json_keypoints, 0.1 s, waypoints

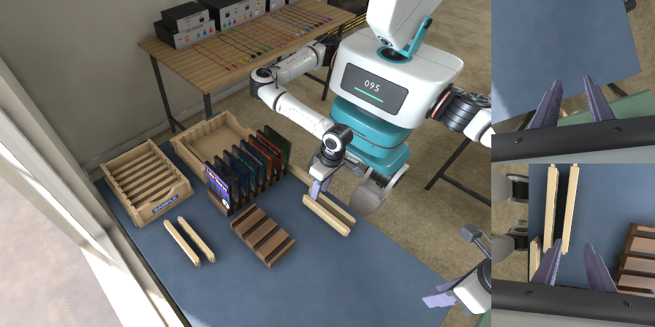R 374 46 901, 0 -1 -100, 100 -1 0, 38. L 479 437 1008, -3 -13 -99, -98 22 0, 38. Base. Camera 917 279 1693, -43 -48 -77, -74 68 -1
{"right": {"points": [373.9, 46.8, 1020.9, 344.8, 46.2, 900.9, 402.9, 45.8, 900.8]}, "left": {"points": [482.0, 452.6, 1126.7, 450.2, 443.8, 1007.8, 507.0, 431.1, 1007.7]}, "base": [0.0, 0.0, 0.000]}

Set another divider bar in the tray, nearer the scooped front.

{"right": {"points": [363.1, 75.9, 988.8, 334.8, 76.2, 868.7, 392.8, 75.0, 869.0]}, "left": {"points": [481.7, 452.0, 1127.7, 449.9, 443.2, 1008.8, 506.6, 430.5, 1008.7]}, "base": [-0.3, 0.0, 0.000]}
